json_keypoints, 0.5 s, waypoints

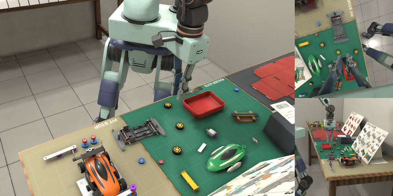R 353 194 120, 1 0 -100, -73 -69 -1, 14. Base. Camera 951 201 576, -76 -12 -64, -21 97 6
{"arm": {"points": [351.6, 193.2, 239.9, 365.2, 205.3, 120.0, 340.2, 181.7, 119.7]}, "base": [0.0, 0.0, 0.000]}

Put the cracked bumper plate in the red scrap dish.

{"arm": {"points": [286.8, 251.6, 225.1, 294.6, 259.0, 105.2, 280.0, 245.3, 105.1]}}
